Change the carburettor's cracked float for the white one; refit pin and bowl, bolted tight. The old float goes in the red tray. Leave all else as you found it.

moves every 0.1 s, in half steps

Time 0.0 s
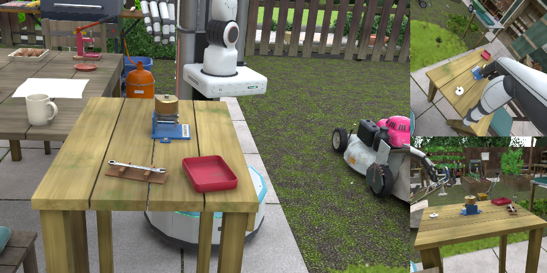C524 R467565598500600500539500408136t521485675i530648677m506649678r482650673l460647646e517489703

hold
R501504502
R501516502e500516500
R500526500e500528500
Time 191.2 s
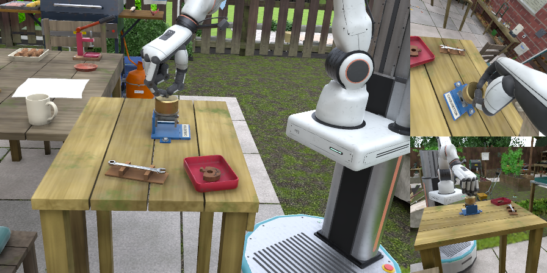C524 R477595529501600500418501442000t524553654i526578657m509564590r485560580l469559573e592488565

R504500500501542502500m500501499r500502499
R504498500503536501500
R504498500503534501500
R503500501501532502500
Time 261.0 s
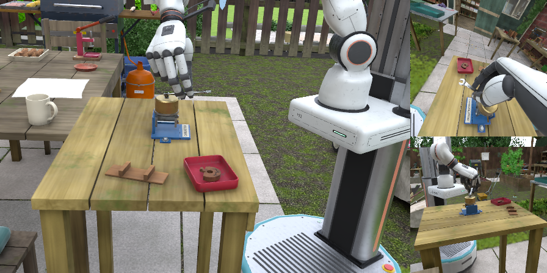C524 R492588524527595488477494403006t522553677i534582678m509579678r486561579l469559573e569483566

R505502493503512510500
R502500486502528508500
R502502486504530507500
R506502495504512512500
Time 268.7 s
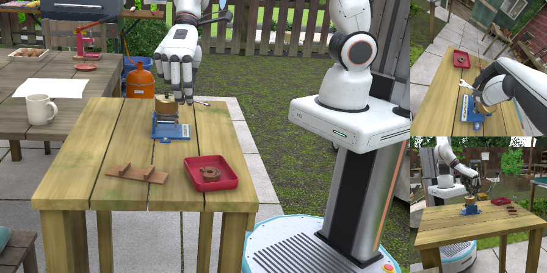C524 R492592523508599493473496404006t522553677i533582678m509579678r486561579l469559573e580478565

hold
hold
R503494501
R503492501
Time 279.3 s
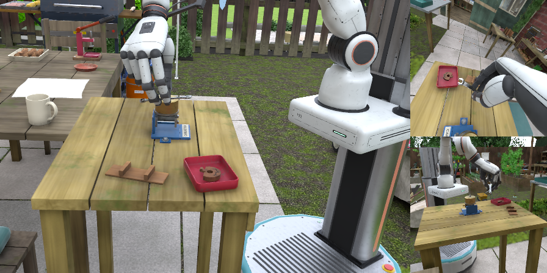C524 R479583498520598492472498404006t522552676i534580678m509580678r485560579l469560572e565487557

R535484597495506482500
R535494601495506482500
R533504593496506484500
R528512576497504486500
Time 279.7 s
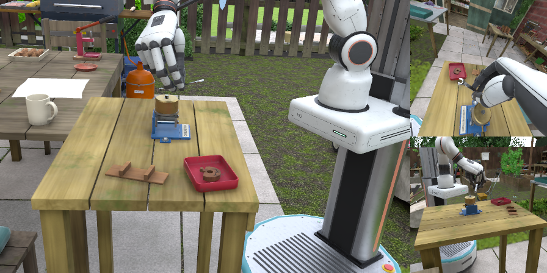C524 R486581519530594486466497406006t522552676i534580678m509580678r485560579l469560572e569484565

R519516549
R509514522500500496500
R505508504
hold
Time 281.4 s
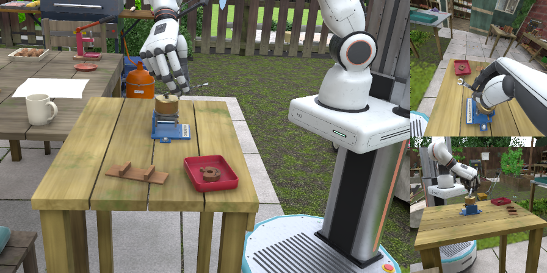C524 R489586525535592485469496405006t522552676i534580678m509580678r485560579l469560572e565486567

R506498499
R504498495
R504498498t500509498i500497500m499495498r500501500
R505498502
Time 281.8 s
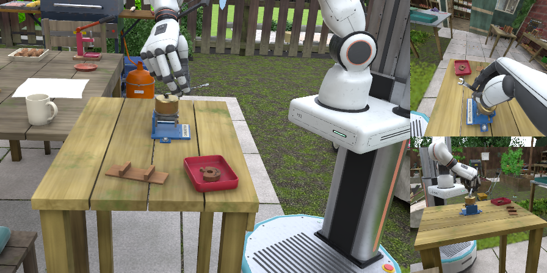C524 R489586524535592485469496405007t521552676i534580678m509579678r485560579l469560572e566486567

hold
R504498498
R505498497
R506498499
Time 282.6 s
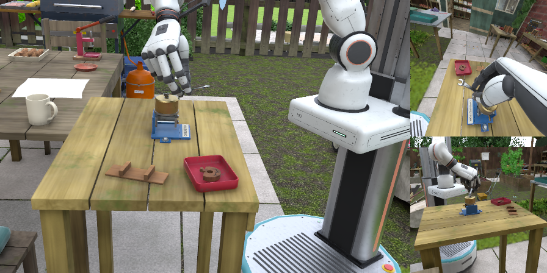C524 R490586524535592485469496405006t520552677i534580678m508579678r486561580l469560572e566486567

R506500499503500510500
R511506499506498520500
R514506502507488521500
R513506504506480520500
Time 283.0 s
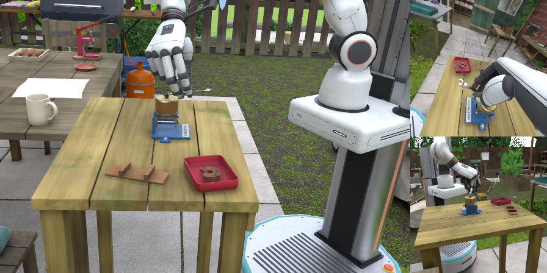C524 R491588525526596489473496404006t520552677i534580678m509579678r486561580l469560572e571483567

R509504500504494516500t503509497
R505504493503514510500
R502500487502528508500
R502500486502530508500
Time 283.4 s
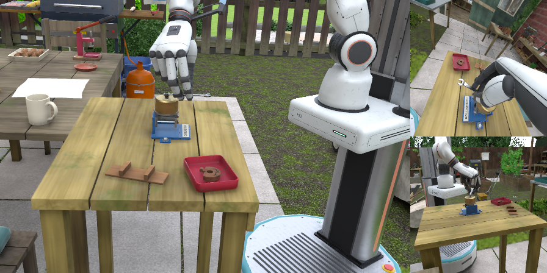C524 R491589524516598490467496406006t521552676i534580678m509579678r486561580l469560572e577479566

R506502495504510512500
R510504502505490513500
R511506503507486517500
R511508503507490517500
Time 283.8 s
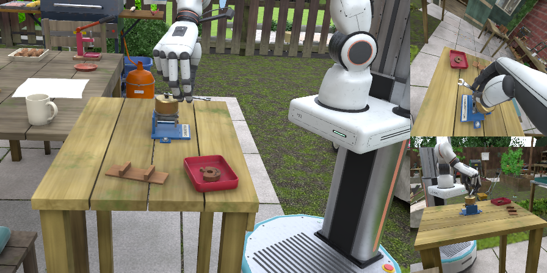C524 R492591524506600494468496405006t521552676i534580678m509579678r486561580l469560572e583477565

R508504503504494512500
hold
hold
hold
R503498501
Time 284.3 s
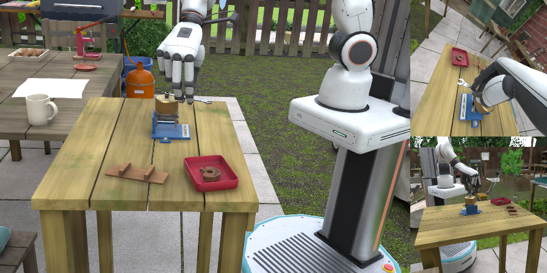C524 R492591524502600496471496404006t521552676i534580678m509579678r486561580l469560572e585476565

hold
hold
R502498499
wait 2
R501496502
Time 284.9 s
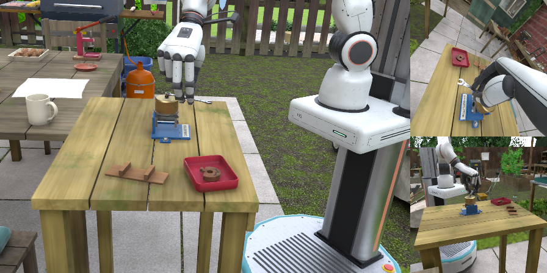C524 R492591524502600496471496404006t521552676i534580678m509579678r486561580l469560572e585476565

R501492502499500498500
R497486504496498488500
R491484505493498479500
R485484506491498471500
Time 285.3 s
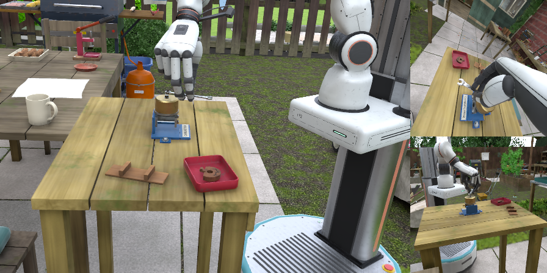C524 R492589524510599493471496404006t521552676i534580678m509579678r486561580l469560572e581478566

R486484507490496467500
R487484509490498467500
R488486506491498471500
R493488504493498479500
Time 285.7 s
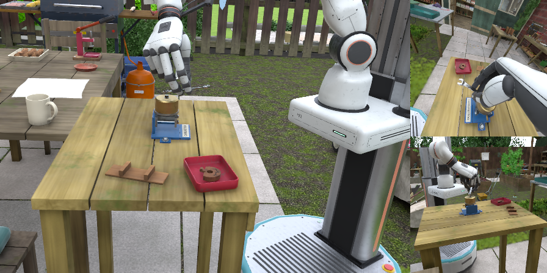C524 R490586525530594487472496404006t521552676i534580678m509579678r486561580l469560572e567485567

R496492502497498486500
R501496502499500494500
hold
R503498501
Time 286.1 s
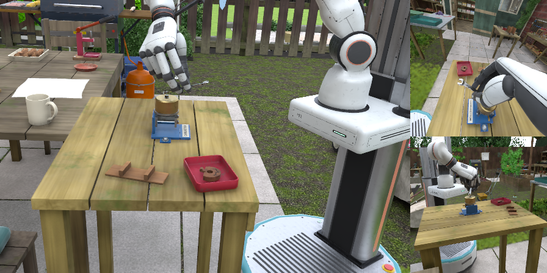C524 R489584525539591485472496404006t521552676i534580678m509579678r486561580l469560572e563487567

hold
hold
R502500499
R502504499497500499500
R502506499
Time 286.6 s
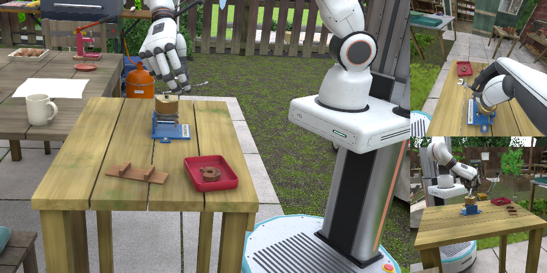C524 R489585525539591484472495404006t521552676i534580678m509579678r486561580l469560572e563488567

hold
R504500500
R506500499
hold
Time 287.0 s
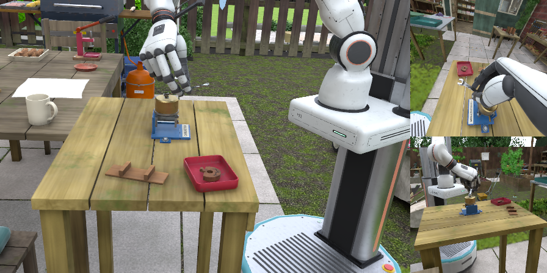C524 R490586525539591484472495404006t521552676i534580678m509579678r486561580l469560572e563488568

R504498500
hold
R504498498
hold
R504498500
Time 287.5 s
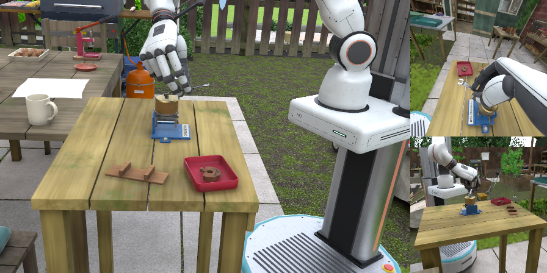C524 R490586524539591484472495404006t521552676i534580678m509579678r486561580l469560572e563488567

hold
hold
R503496501
hold
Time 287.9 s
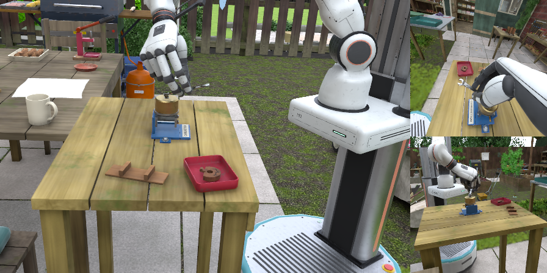C524 R490586525539591484472495404006t521552676i534580678m509579678r486561580l469560572e563488567

hold
R504498503500496500500
R502500504500494500500
R500500500500502500500
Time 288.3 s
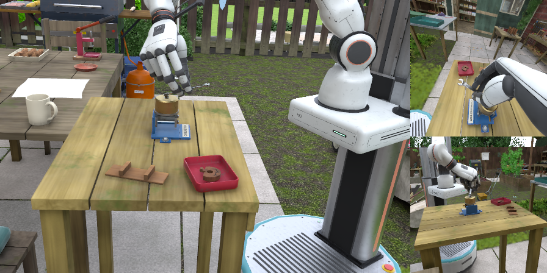C524 R490586525539591485475495403006t521552676i534580678m509579678r486561580l469560572e562488567

R500500496500510500500
R504498498501504502500
R504500503502494504500
R505500502500496504500
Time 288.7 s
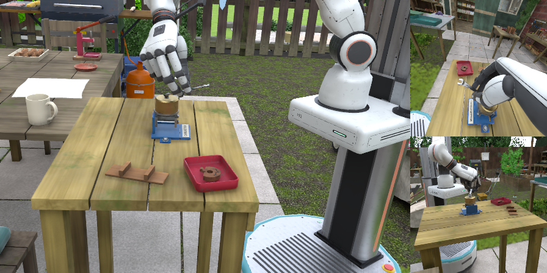C524 R490586525538591485473496404006t521552676i534580678m509579678r486561580l469560572e563488567

R504500500500502504500
hold
R503498501501500502500
hold
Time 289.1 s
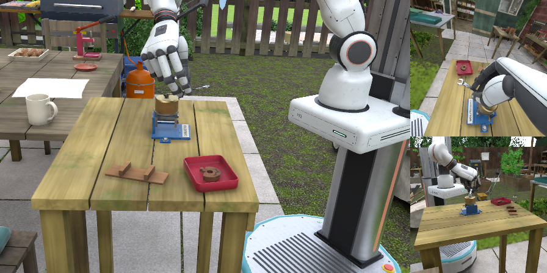C524 R490587525536592485473495404006t521552676i534580678m509579678r486561580l469560572e564487567

hold
R504500500501496506500
R509504500504494512500
R508504498505502513500
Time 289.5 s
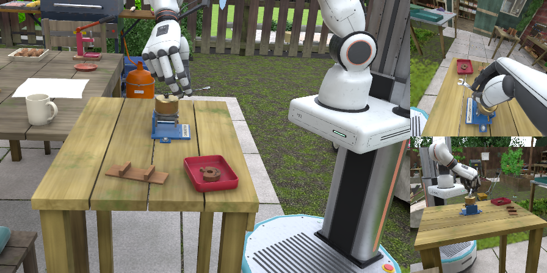C524 R490587525532594487475495403006t521552676i534580678m509579678r486561580l469560572e566486567

R507504496504510512500
R508504498505504513500
R507504501503494514500
R506502499502496512500
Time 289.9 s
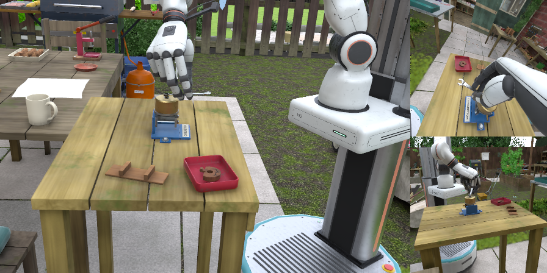C524 R491589524523597489474496404006t521552676i534580678m509579678r486561580l469560572e572482566

R506502499503502510500
R504500500
hold
hold
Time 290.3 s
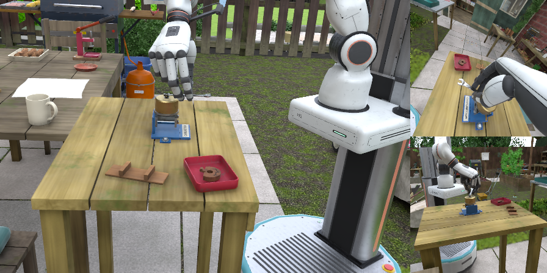C524 R491590524519598491473496404006t521552676i534580678m509579678r486561580l469560572e574481566

R504502498501502506500
R505506497505502513500
R508506503502498517500
R507504505498496514500
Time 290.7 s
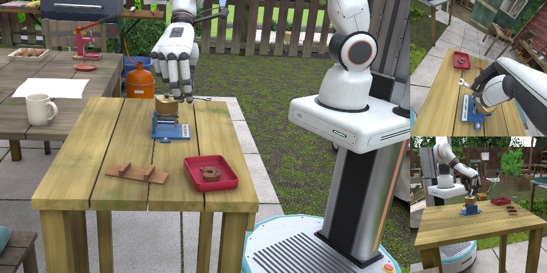C524 R491591524511599492474495404006t522552676i534580678m509579678r486561580l469560572e578479566

R502502499504502507500
R499502494512508501500
R500500496510504497500
R502498499502498499500i499495498m500496498
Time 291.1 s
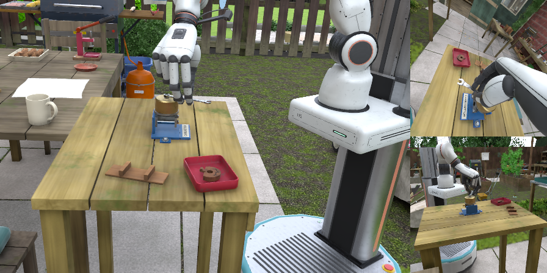C524 R491592524509600497472500404006t522552676i534580678m509579678r486561580l469560572e580478565

R503498505492492502500
R503498510488490504500
R503500505495496503500
R502500499503504501500
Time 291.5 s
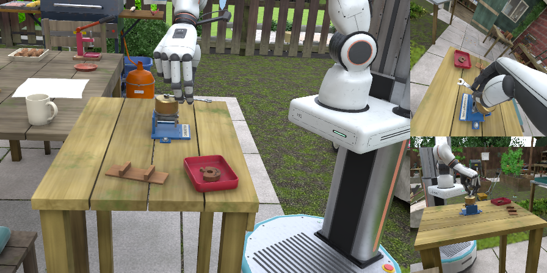C524 R492592525507599492476494403006t522552676i534580678m509579678r486561580l469560572e579479566

hold
R502498499
hold
hold
R501500497502506504500
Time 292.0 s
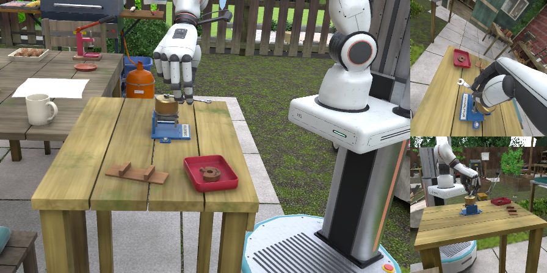C524 R491592524507600494474496403006t522552676i534580678m509579678r486561580l469560572e580478566

R501500493503514505500
R499498489502520504500
R496498488501524502500
R495498487500530500500
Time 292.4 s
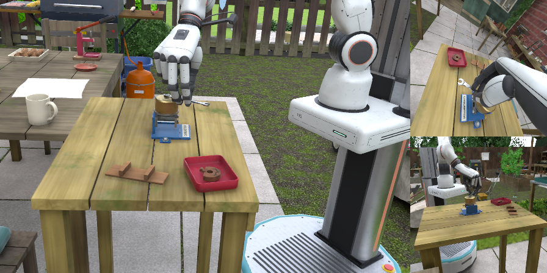C524 R491592522504600495461497408006t522552676i534580678m509579678r486561580l469560572e584477565

R493498486498536501500
R493498486499534503500
R491498487501532502500
R491498487501532502500
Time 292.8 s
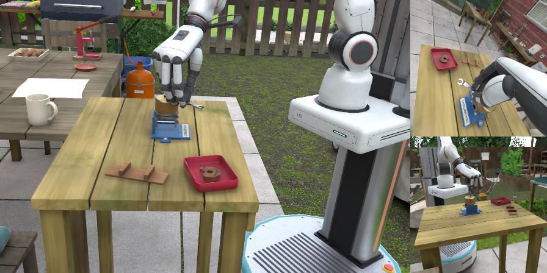C524 R489592519503600494439497421006t522552676i534580678m509579678r486561580l469560572e589475564

R489498488499532503500
R490498489499530503500
R491496491501528502500
R491498491501526502500
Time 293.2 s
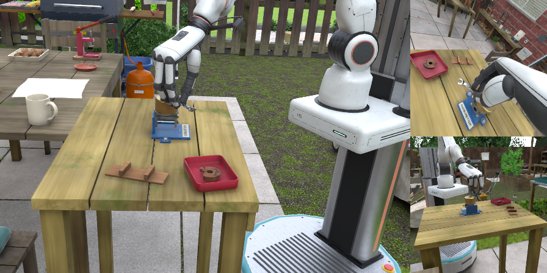C524 R486592517501600493424496436006t522552676i534580678m509579678r486561580l469560572e593474563

R489498492500526500500
R490498494500522500500
R493498495501518502500
R496498497
